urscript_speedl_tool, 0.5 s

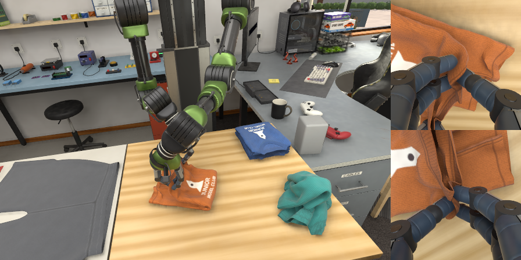R -92 544 638, -3 99 -12, -93 1 36, 0, tips 0 -9 146, 12 4 146, -12 5 148. L -117 543 521, 2 99 12, -100 2 -3, 0, tips 0 5 146, 12 -7 147, -12 -6 148. Base. Camera 632, -4 55 84, 100 7 0

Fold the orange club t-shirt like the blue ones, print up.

speedl(in_tool([-0.002, -0.042, -0.056, -0.02, 0.00, -0.02]), a=5) # right
rq_move(255) # right
set_thumb([0.000, 0.000, 0.000]) # right
set_index([0.000, 0.000, 0.000]) # right
set_middle([0.000, 0.000, 0.000]) # right
speedl(in_tool([0.004, -0.046, -0.057, -0.04, -0.01, -0.06]), a=5) # left
rq_move(255) # left
set_thumb([0.000, 0.000, 0.000]) # left
set_index([0.000, 0.000, 0.000]) # left
set_middle([0.000, 0.000, 0.000]) # left
set_base([0.000, 0.000, 0.000])
